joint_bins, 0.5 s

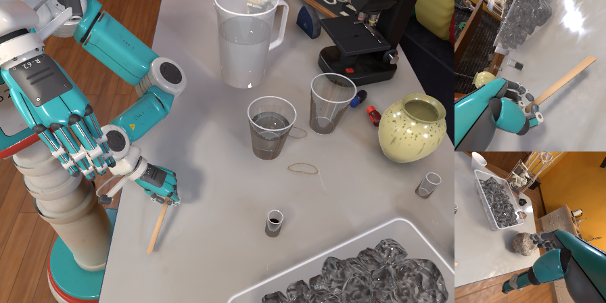R joints 123 7 -71 59 -108 99 -131, 430 -10 365, 0 0 -100, 100 0 0, 63, tips 10 -8 81, 14 69 82, 3 70 83, -8 70 80, -19 69 68. L joints 52 29 -66 112 12 -109 88, 367 99 48, 3 8 -100, -86 -51 -6, 1, tips 11 -23 72, 12 -39 72, 4 -29 44, -7 -27 39, -14 -27 35. Torso joints 280. Camera 696 -82 638, -44 46 -77, 71 70 1

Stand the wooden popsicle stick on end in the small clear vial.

128 128 128 128 128 128 128 255 128 128 128 128 128 128 128 128 128 128 128 128 128 128 128 161 148 121 152 134 132 66 0 128 128 128 128 128 128 128 128 128 128 128 128 128 128 128 128
